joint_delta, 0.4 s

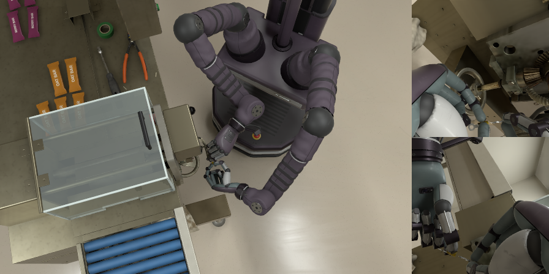R joints -5 42 27 133 -136 85 110, 589 -15 895, 54 -44 -72, 84 24 49, 0, tips 14 35 141, 15 50 142, 7 36 68, -9 35 60, -23 34 54. L joints 3 56 -10 89 -117 -74 150, 598 -1 865, -61 -80 1, -69 53 50, 0, tips 17 -32 122, 18 -49 123, 7 -36 72, -9 -34 63, -22 -33 57. Torso joints 423. Camera 921 201 2383, -25 -17 -95, -49 87 -3

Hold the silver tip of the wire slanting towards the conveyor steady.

R500500500500500500500501t501510497i501490496m500500500r500500501l500500500 L491491503511504508503500t500498499i500503499m500500500r500500500l500500500
